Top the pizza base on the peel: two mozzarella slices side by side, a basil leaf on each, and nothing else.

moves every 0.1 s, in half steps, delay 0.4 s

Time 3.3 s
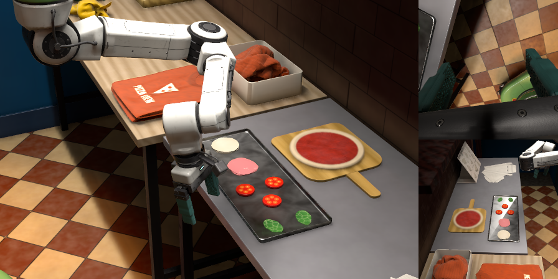C530 R498729575517599504449512415094e499664655

hold
B502501500
B508503500
B515506500
B522509500
B527512500
B531513500
B532513500
B532513500
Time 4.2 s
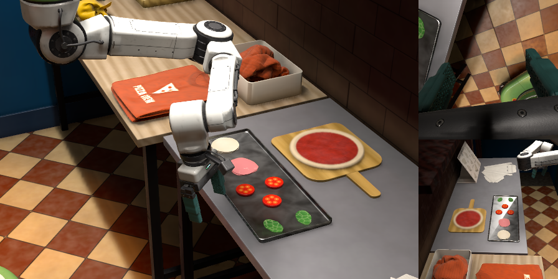C530 R504729578517598504449512415094e505664657

B530512500
B526511500
B520508499
B513505499
hold
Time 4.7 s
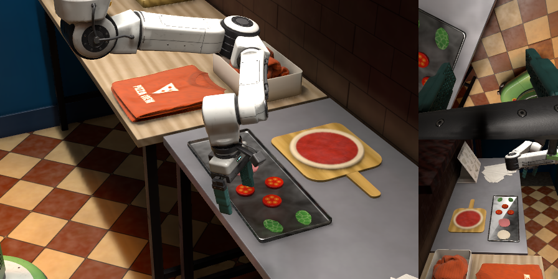C530 R521729586517599504449512415094e523664665

hold
hold
R500500500
hold
hold
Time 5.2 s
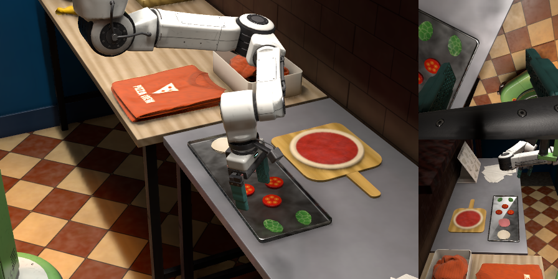C530 R527729588517599504449512415094e529664667

R503500509
R510498518500496500500
R517498533500492498500
R523498548499490496500
R530498569499482494500
R536498586499476494500
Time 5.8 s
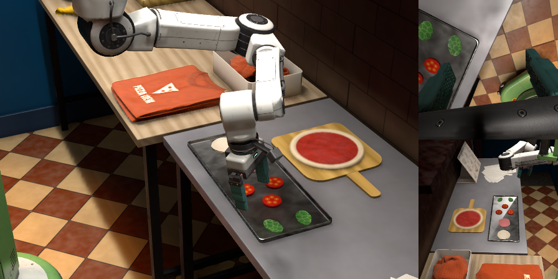C530 R528729589517599504450512414094e528664669

R535498592497470491500
R530498594498466490500
R525498593500466490500
R521498592499466490500
R516500595498466490500
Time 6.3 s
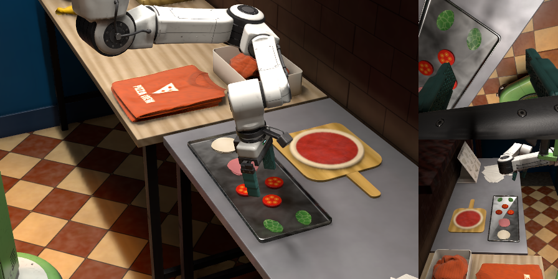C530 R535729606520598506465513407094e519662687

R512500599497466491500
R505500604499468492500
R498502607499472492500
R492502610499474492500
R486502609499474492500
